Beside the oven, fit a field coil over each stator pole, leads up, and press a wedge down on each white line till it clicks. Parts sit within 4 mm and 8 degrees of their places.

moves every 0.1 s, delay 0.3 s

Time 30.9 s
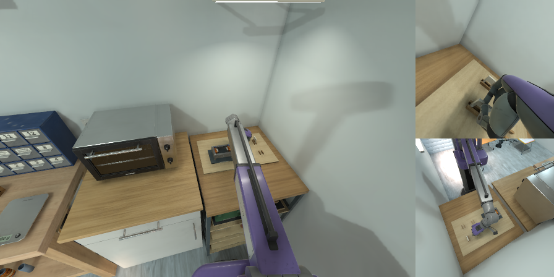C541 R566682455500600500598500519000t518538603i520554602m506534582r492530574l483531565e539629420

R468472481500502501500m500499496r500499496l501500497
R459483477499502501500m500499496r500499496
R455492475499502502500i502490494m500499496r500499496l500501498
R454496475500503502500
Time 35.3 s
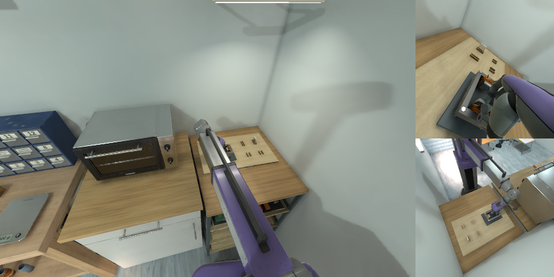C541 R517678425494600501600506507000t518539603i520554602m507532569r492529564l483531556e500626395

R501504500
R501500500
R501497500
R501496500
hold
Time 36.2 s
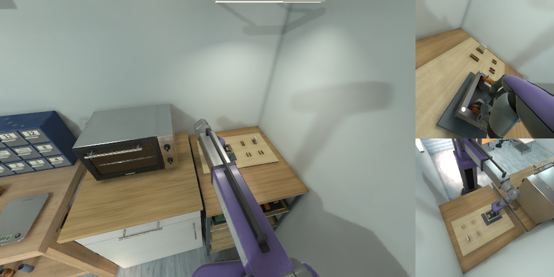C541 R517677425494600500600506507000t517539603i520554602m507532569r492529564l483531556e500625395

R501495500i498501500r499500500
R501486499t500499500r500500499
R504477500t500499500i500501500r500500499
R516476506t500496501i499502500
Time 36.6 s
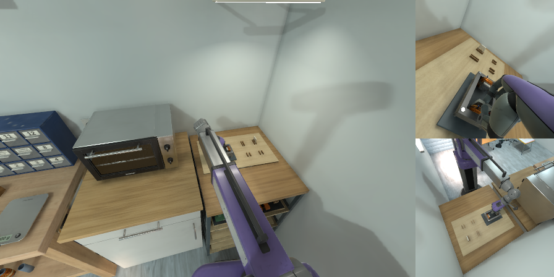C541 R517676425494600500600506508000t517538604i520555603m507532569r492528565l483531556e500624395

R529481513500499499500t500492500i498508501m500500505r500500503l500499503
R540491518500498499500t500492501i498508501m500501511r500499505l500500505
R546499521500497499500t500497499i499506501m500501507r500502509l500501510
R548503523500497499500t501501500m499503510l500501509
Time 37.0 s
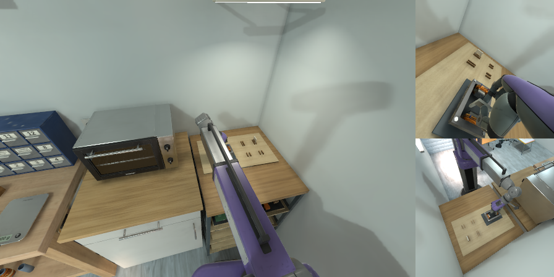C541 R524667428495600500600505508000t517533605i519558604m507532570r492528565l483531557e505617398

R549503523501498499500t500502499r500501504l500500503
R549503522501498498500m499502507r499501503l500501502
R549503522501497498500m500501503r499501503l500501502
R549504523m500501503l500500504
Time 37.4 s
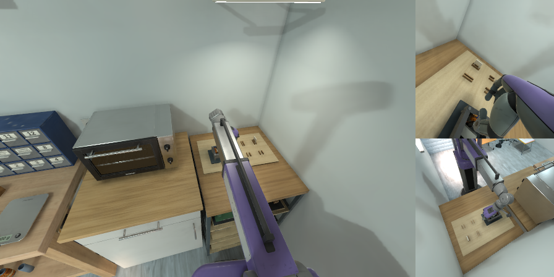C541 R541668437496600499599504512004t518530604i518564605m507534581r492530574l483531566e518617404

R549504522501498498500m500501502r500501502l500500504
R549503522501497498500l500501502
R549503523501497498500l500501502
R546506522500498498500
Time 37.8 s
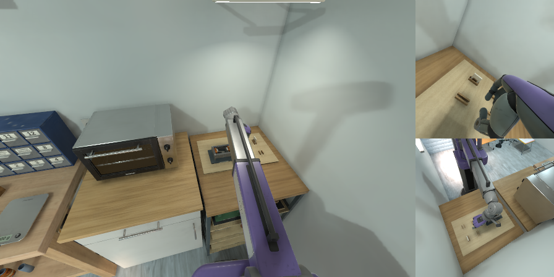C541 R565670448498600500599502515004t517531604i518565605m506536586r491531578l482531569e539619415

R542509519500498499500
R527514512501498499500
R513517505
R504512501
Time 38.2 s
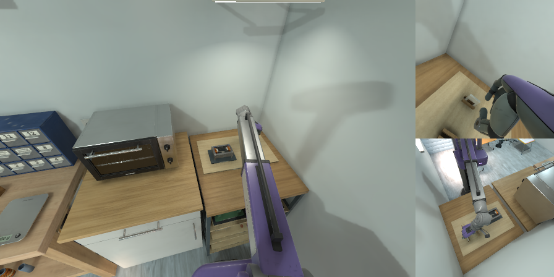C541 R582672457500600499598501519004t517531604i518565605m506536587r491532579l482532570e552621422

hold
R500500499
hold
hold
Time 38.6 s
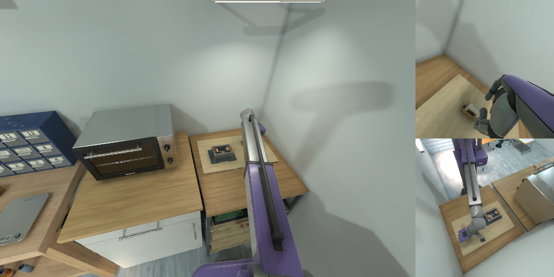C541 R588678459500600500598500520004t517531604i518565605m506536587r491532579l482532570e559627425

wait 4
R499499499
hold
hold
hold
R500507499
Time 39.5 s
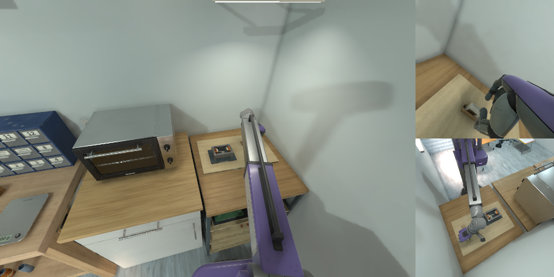C541 R587678459500600500598500520004t517531604i518565605m506536587r491532579l482532570e558627425

R499515499
R499516499
R500512499
R501508499
R501505499
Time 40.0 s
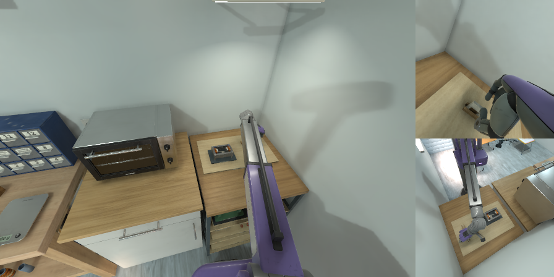C541 R587682459500600500598500520004t517531604i518565605m506536587r491532579l482532570e558631425

hold
R500500499
hold
hold
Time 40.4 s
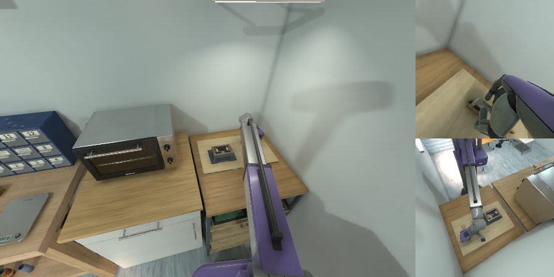C541 R587686459500600500598500520004t517531604i518565605m506536587r491532579l482532570e558634425

Rt500501500i500499500
Rt500505500i500496499
hold
Ri500496499
Ri500496499
Rt500501500i500496499
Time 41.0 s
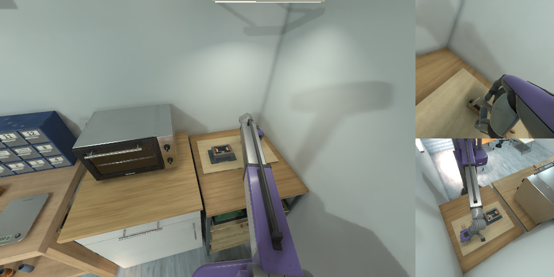C541 R587686459500600500598500520001t517534604i518563604m506536587r491532579l482532570e558634425

Rt500502500i500496499
Rt500503500i500496499
Rt500503500i500496499
Rt500500499i500499500
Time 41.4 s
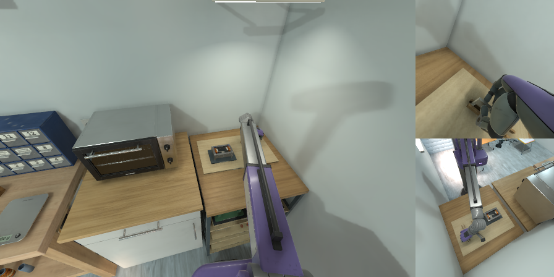C541 R587686459500600500598500520000t517537604i519557603m506536587r491532579l482532570e558634425

Rt501504497i501496498m500499497r500499496l501500498
Rt502508494i502492495m500498496l501499496
R501497499t502510494i502491494m500498496r500499496l502499496
R501487498t501511494i501490493m500498496r500499496l502499496
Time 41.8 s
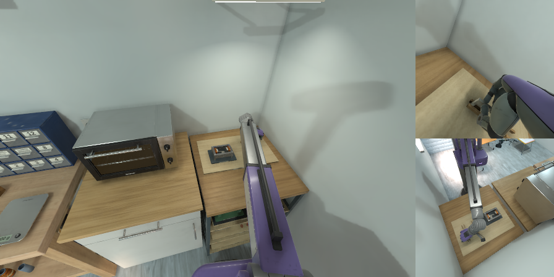C541 R587686459500600500598500520000t517538604i519556603m506536586r491531578l482532570e558634425

R500475498i501490494m500498496r500499496l501500496
R497463498m500499496r500499496l501499496
R491456497m501499496r500499496l501499496
R478461491500501501500m501499496r500499496l501500496
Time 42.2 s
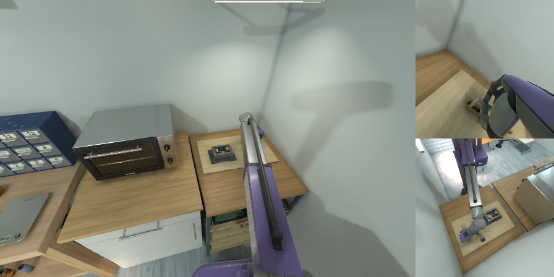C541 R587683459500600500598500520000t518539603i521554602m506534581r491530574l484531565e558632425

R465472486500502501500m500499496r500499496
R455484484500502501500m500499496r500499496
R451493482499502501500m500500496r500499496l500500498
R450496481499502502500
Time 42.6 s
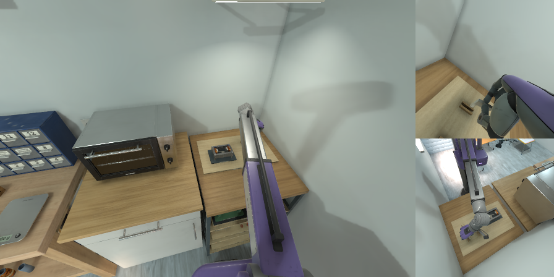C541 R580666457500600500598500519000t517539603i519554603m507532577r492529570l484530560e554618423

R450497481499502502500m500500497r500500496
R450497481499502502500
R450497481499502502500
R450497480500502502500
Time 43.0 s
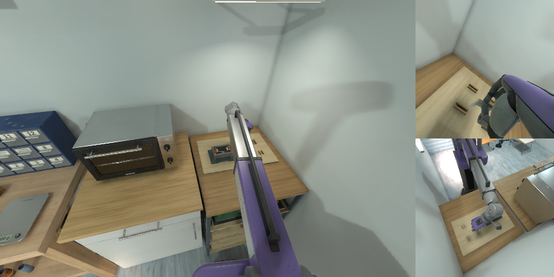C541 R557663448498600500599502516000t517539603i520554603m507532572r492528566l484530557e532614415

R453499478500502501500
R469503470499502501500
R488507465
R500511471
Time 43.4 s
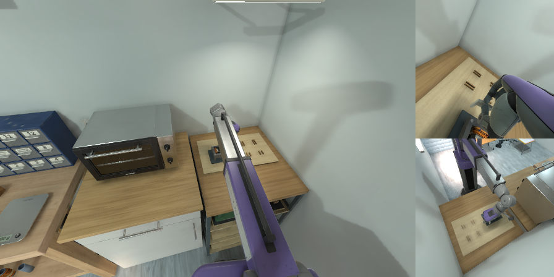C541 R535662440496600500599504512000t517539603i520554603m507532571r492528565l484530556e515613408

R503513482
R502509492
R501503497
R501500499
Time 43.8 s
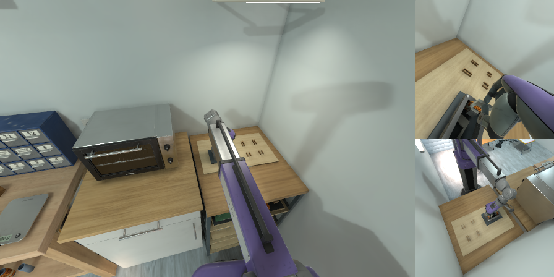C541 R532667429496600499599504512000t517539603i520554603m507532571r492528565l484530556e513616397

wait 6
R502499499
hold
hold
hold
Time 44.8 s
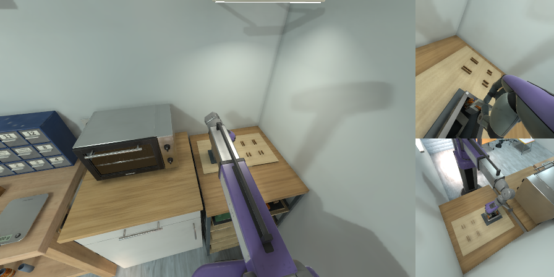C541 R532668428495600499599505511000t517539603i520554603m507532571r492528565l484530556e513617397

R501500499501501501500
R502502499502503502500
R503504500503504502500
R503504500502503502500t503511494m500501499r500501498
R502504500501502501500
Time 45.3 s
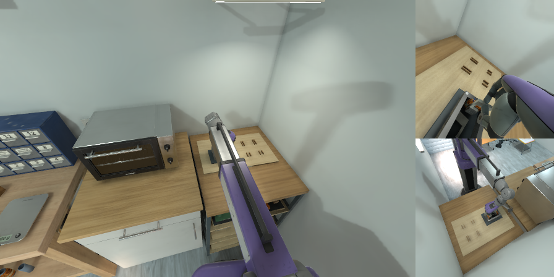C541 R533668428495600500599505510000t517539603i520554603m507532571r492528565l484530556e514618397

R501505499
R501505499
R501504499
R502504499501500500500
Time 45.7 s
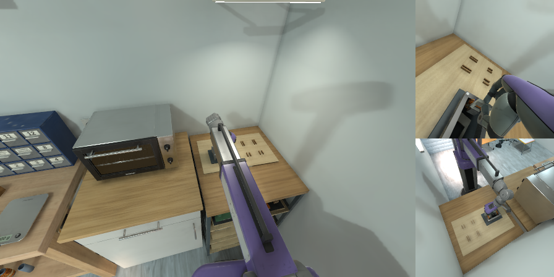C541 R533671428493600503600507506000t517539604i520554603m507532570r492529565l484530556e514620397

R501505499
R501505499
R501505500
R501505500
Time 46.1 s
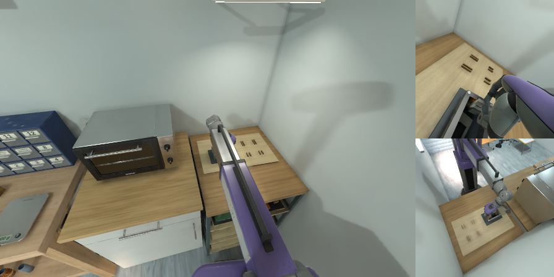C541 R533673428493600503600507506000t517539604i520554603m507533570r492529565l483530556e515622396

R501504499
R501504499
R501503499
R501501499
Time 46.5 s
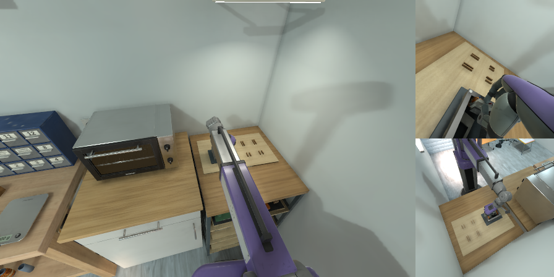C541 R533676428493600503600507506000t517539604i520554603m507533570r492529565l483530556e515624396

hold
hold
R501501499500500501500
R501504499
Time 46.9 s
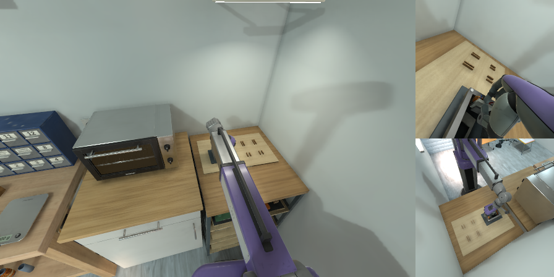C541 R533677428493600503600507506000t517539604i520554603m507533570r492529565l483530556e515625396

R501506499
R501507499
R501508499
R501509500
